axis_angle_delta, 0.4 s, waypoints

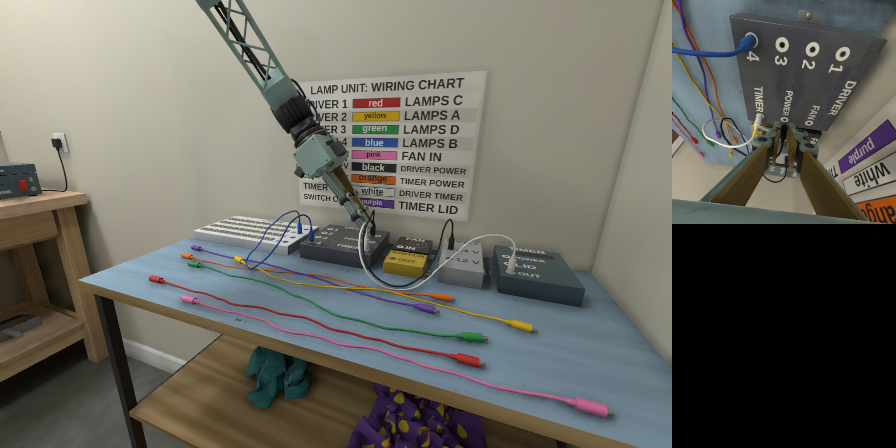R 919 -425 934, -1 -60 -80, 100 -1 -1, 12. Camera 185 -648 1155, 89 36 -29, 38 -92 0

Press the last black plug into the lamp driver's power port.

position: -0.1 -0.1 -0.1; rotation: 0.26 -0.78 0.56 0.1; gripper: 0.0
